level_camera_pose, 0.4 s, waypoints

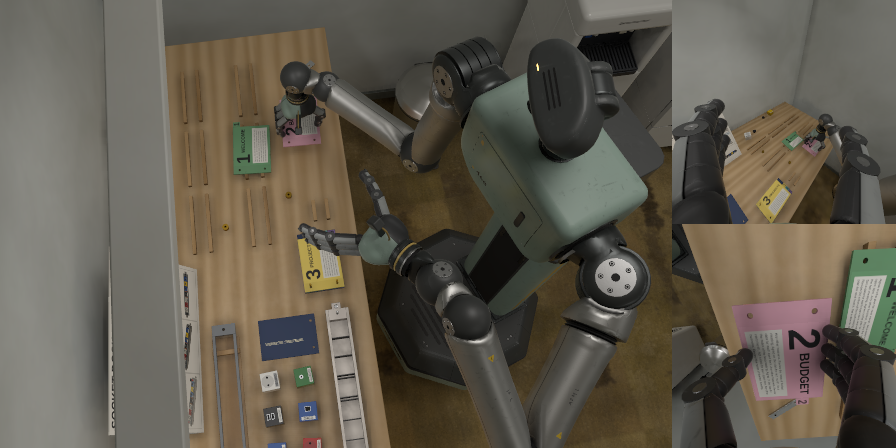R -107 1674 887, 0 100 -1, -99 0 -10, 80, tips 0 -46 145, 23 51 147, 0 51 147, -23 51 147. L -2 1135 436, -71 24 66, 68 -4 73, 126, tips 0 76 145, 23 -74 147, 0 -74 147, -23 -74 147. Base. Camera 1758, -1 94 33, 100 1 0
R473918472500600499401500490080t500500500i500500500m500500500r500500500 L499784359429524566568496573126t500500500i500500500m500500500r500500500 B500500500

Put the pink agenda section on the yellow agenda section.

R474917433500600499401500488065t500513498i500494500m500493500r500493500 L500784359
